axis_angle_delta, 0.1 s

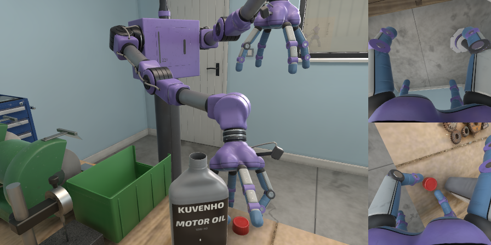R 891 -317 27, 44 -30 -85, -56 -83 0, 49, tips 0 -36 178, 143 0 160, 0 33 177, -142 0 161. L 734 -24 357, 0 0 -100, -46 -89 0, 195, tips 0 110 179, 110 0 179, 0 -110 179, -110 0 179. Camera 1202 -677 421, -79 53 -31, 56 83 -3

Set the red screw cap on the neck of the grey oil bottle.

right position: 0.4 -0.2 -0.6; rotation: 0.38 -0.64 0.67 0.1; gripper: 5.7; thumb: 0.0 -0.3 0.2; index: 0.3 0.0 -0.2; middle: 0.0 0.6 0.2; ring: -0.5 0.0 -0.4
left position: 0.0 0.0 0.0
